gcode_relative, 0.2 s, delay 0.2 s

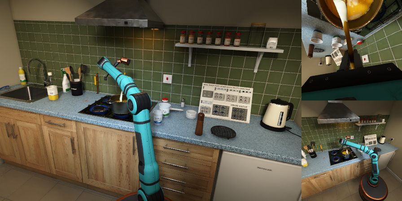R 421 573 292, 63 -34 -70, 43 90 -6, 13. Base. Camera -687 -525 720, 75 56 -36, 60 -80 3

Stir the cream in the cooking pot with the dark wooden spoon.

G91 G1 X33.2 Y-7.9 Z4.0 A-1.1 B-5.7 C-0.6 S0.2
